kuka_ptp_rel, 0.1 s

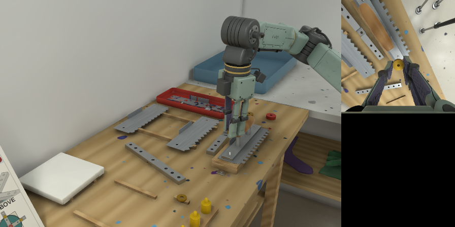R joints 31 103 -67 120 -67 103 -158, 546 196 937, 0 0 -100, -95 30 0, 25. Torso joints 577. Base. Camera 67 890 1366, 65 -63 -43, -70 -71 0

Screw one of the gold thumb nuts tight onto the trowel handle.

PTP_REL {A1 0.11, A2 -0.87, A3 -1.00, A4 0.82, A5 -1.13, A6 -0.59, A7 -0.36}
GRIP(0.2)
